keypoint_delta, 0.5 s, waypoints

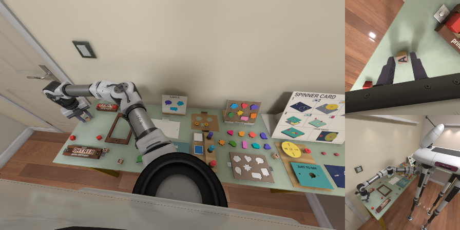R -520 579 391, 1 100 0, 72 -1 70, 33. Base. Head 7 54. Camera 603, 0 81 58, 100 0 0

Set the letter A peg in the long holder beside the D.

R500492500524501523477501478 B500500500
